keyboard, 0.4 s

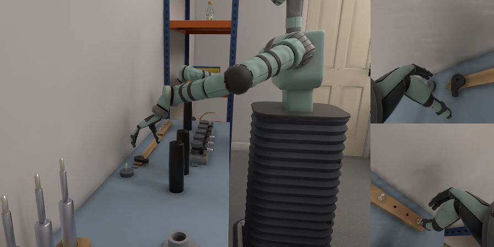R -84 309 1624, 1 100 0, -95 1 31, 33, tips 12 17 104, 17 62 105, 3 62 105. L -146 354 1065, 1 100 0, 93 -1 36, 81, tips 13 8 104, 18 -87 105, 3 -87 105. Base. Camera 451, 0 25 97, 100 -1 0

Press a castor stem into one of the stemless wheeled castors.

R> a11 f47 w36 L> a52 f32 s72 x1
